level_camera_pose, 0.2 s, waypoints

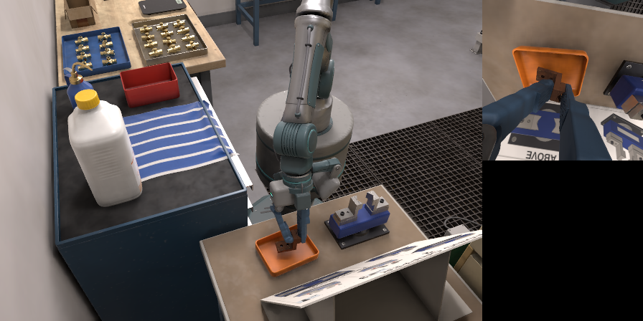R 121 779 547, 7 94 -33, 98 0 20, 17. Base. Camera 841, -2 69 72, 100 2 0
R530695387507594467598500520017 B500500500

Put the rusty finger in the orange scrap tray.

R530698387507594467598500520000
